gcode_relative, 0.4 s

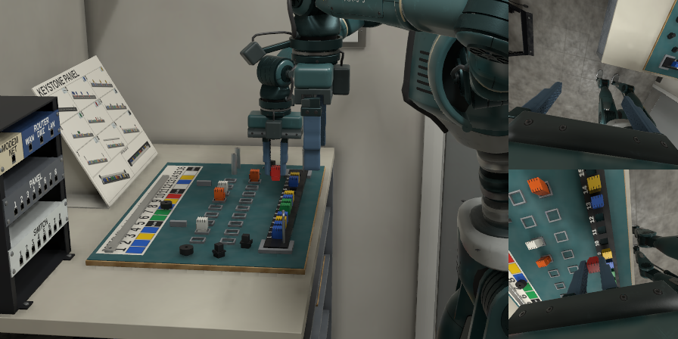R 416 -279 971, 1 0 -100, -100 0 -1, 21. L 292 297 1181, 0 0 -100, 0 -100 0, 110. Base. Camera 216 1381 1487, 14 -95 -30, -99 -14 -2

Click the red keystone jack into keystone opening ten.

T1 G91 G1 X-24.1 Y-16.0 Z-29.9 A0.0 B0.0 C0.0 S0.4
